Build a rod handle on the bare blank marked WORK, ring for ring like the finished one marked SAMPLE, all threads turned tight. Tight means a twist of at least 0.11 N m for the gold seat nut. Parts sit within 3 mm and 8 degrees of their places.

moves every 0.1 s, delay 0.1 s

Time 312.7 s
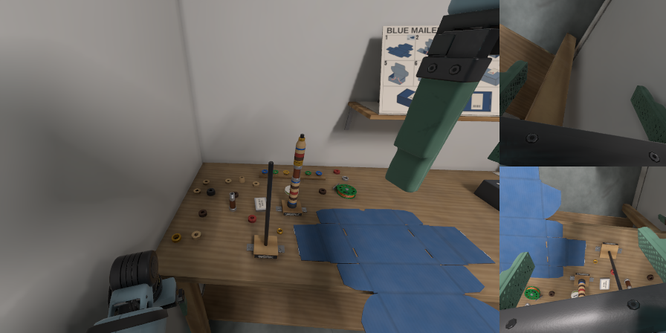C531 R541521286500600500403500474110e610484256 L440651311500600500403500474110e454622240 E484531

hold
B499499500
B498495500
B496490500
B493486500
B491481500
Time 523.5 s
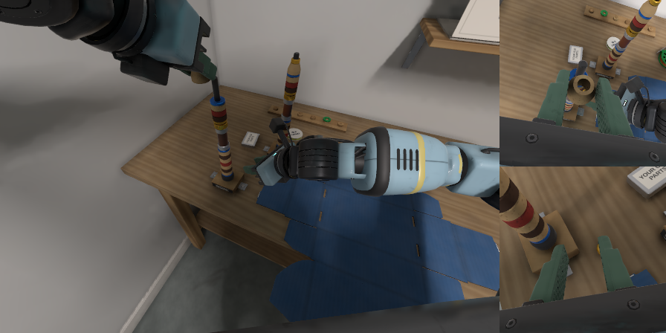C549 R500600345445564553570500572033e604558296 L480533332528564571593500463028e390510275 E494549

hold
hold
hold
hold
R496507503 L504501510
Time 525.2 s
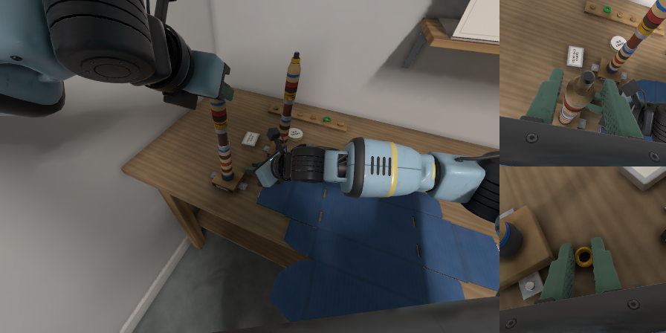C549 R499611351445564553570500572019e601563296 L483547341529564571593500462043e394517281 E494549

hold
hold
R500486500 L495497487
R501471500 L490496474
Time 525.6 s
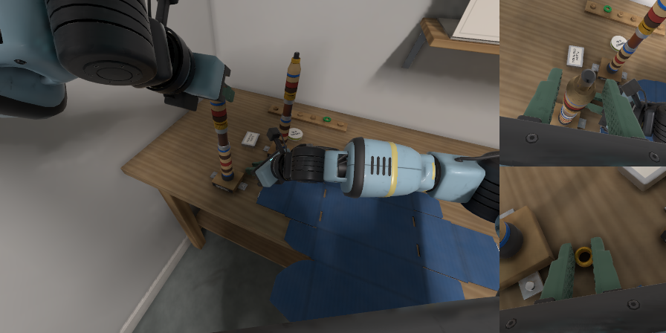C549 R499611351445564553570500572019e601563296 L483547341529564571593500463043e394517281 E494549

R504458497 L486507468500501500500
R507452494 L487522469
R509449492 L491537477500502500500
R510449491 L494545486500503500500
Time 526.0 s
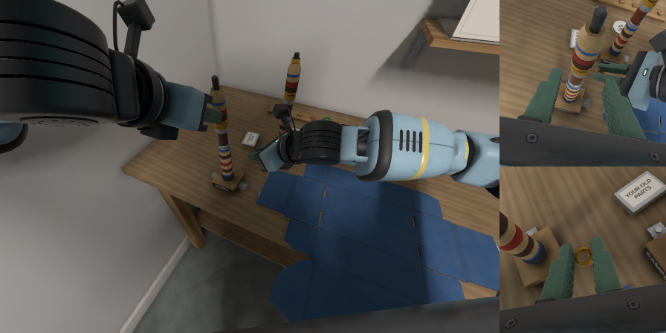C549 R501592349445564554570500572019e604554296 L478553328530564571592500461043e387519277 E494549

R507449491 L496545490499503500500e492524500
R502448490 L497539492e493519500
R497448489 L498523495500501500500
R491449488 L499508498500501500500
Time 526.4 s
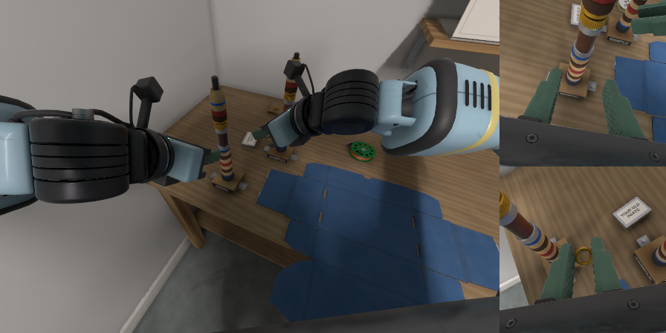C549 R503569344445564553570500572019e608542295 L476571324532564569591500458043e383528276 E494549

R485450488
R481452489500501499500e481470507
R478453489e477468507
R476454488e475470506
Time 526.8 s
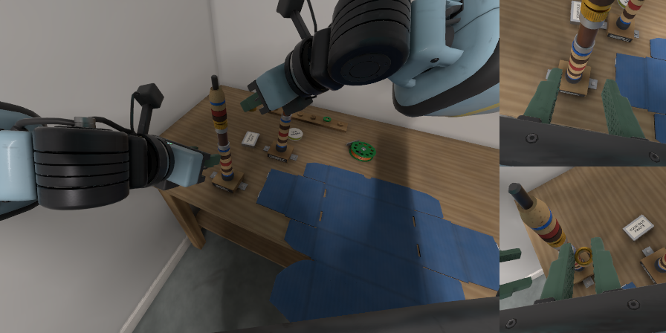C549 R497548339446565554570500571019e603529297 L476571323533564569591500458043e382530276 E494549

R477460489e476473504
R481467491
R489479495
R496493499
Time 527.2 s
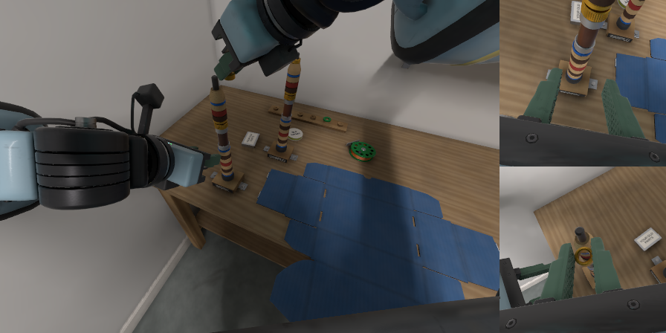C549 R488532334446565553570500571019e592518299 L476571324533564569591500458043e382530276 E494549

hold
hold
hold
hold
R494502506
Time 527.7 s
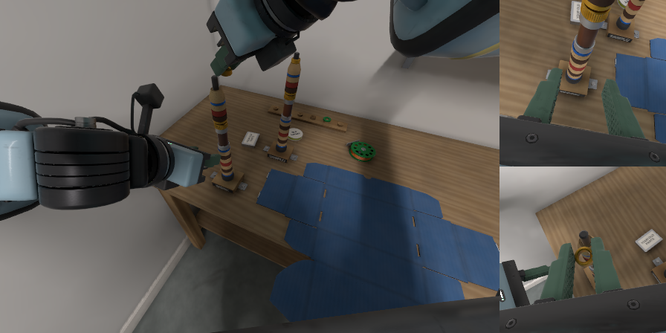C549 R487531334446565553570500571019e591517299 L476571324533564569591500458043e382530276 E494549

R488503512
R485504515
R486504514
R492506508
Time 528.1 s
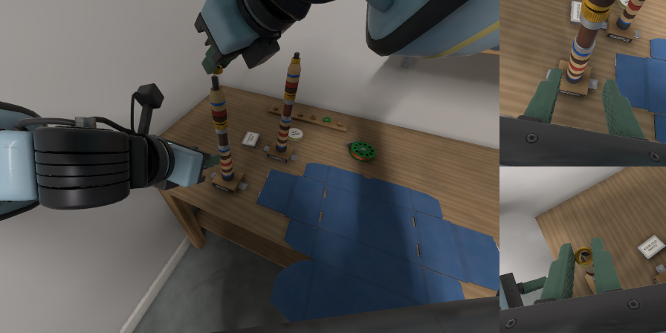C549 R482532339446565553570500571019e587518301 L476571324533564569591500458043e382530276 E494549

R498509502
R501511500
R501512500
R500514500
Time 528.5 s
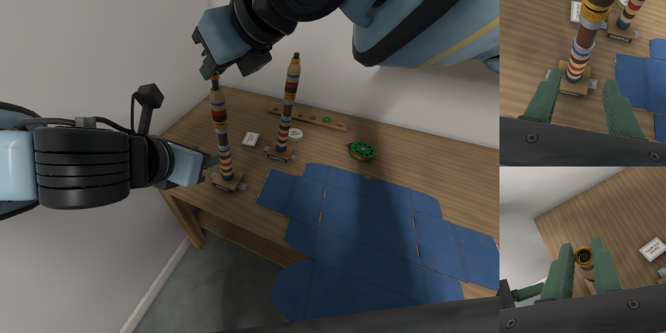C549 R481535341446564554570500571019e585520302 L476571324533564569591500458043e382530276 E494549

R499513499500500500514
R500508499
hold
R500500500
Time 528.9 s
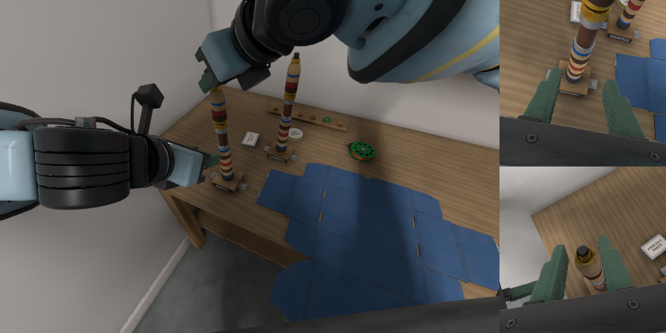C549 R481541341446565554570500571033e586522303 L476571324533564569591500458043e382530276 E494549

hold
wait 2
R509497491 L498490495
R519494482 L495480489
R528490474e529492487 L493472484
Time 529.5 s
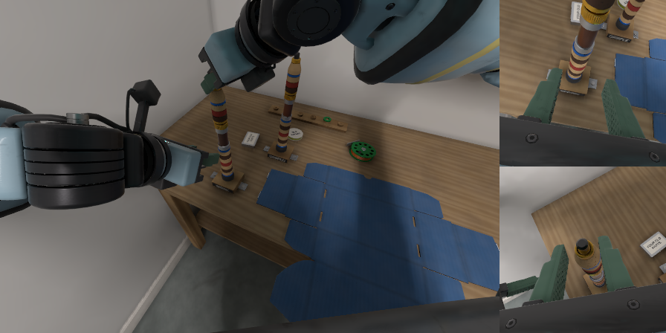C549 R484540338446565553570500571033e587522302 L475568322533564569591500458043e382529275 E494549

R533489469 L492469482
R534486467500500500500 L492471483
R533485469 L494477487
R530486472 L497487493
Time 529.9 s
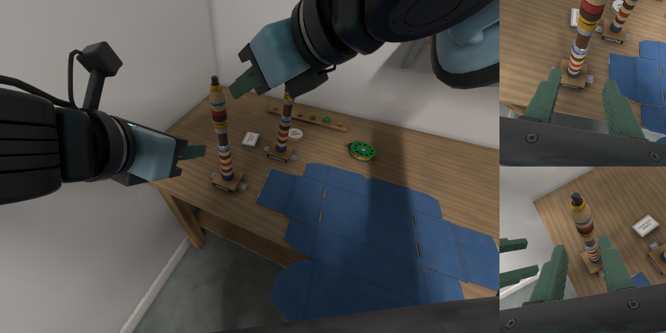C549 R497535325445564554570500571033e601519296 L472556315533564570591500458043e378522270 E494549

R525489477
R514493487
L500500501
hold
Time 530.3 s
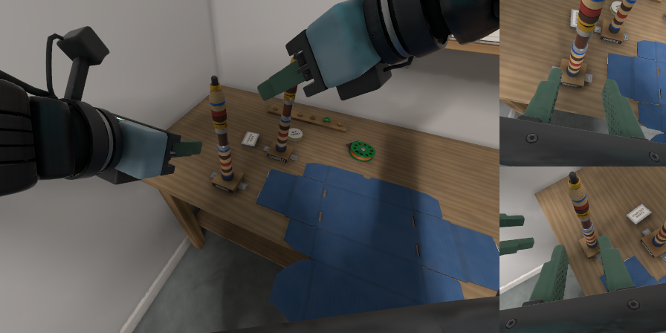C549 R506531316445564554570500571033e610518289 L471554314533564569591500458043e377520268 E494549

hold
hold
hold
hold
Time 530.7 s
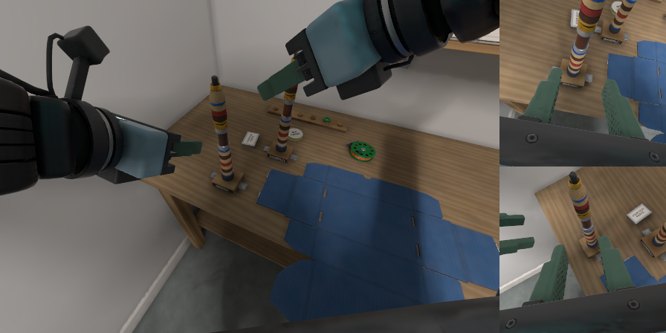C549 R506531317445564554570500571033e610518289 L471554314533564569591500458043e377520268 E494549

R500500500
hold
hold
hold
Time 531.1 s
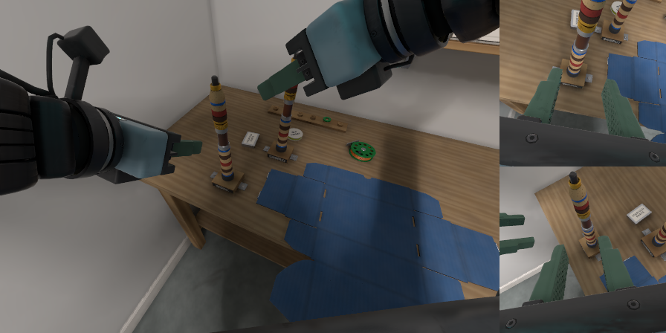C549 R506531317445564554570500571033e610518289 L471554314533564569591500458043e377520268 E494549

done
